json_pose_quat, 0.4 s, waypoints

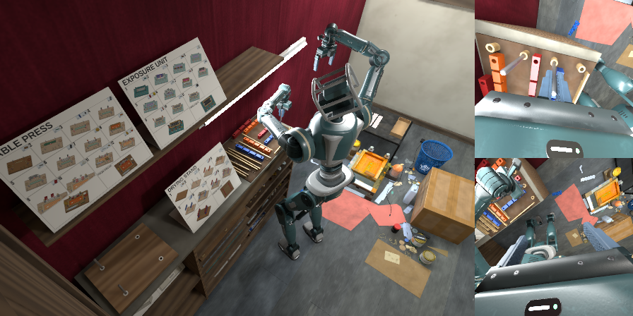R 372 -238 498, 0 0 -100, 0 -100 0, 110. L 501 -78 114, 0 -1 -100, -94 -34 0, 9. Base. Camera -671 1038 1430, 57 -36 -74, -55 -84 -1
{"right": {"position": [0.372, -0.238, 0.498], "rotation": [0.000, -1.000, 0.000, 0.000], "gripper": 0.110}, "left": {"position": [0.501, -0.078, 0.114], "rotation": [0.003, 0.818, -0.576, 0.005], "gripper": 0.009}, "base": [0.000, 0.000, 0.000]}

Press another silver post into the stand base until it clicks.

{"left": {"position": [0.480, -0.030, 0.153], "rotation": [0.000, 0.817, -0.576, 0.005], "gripper": 0.000}}
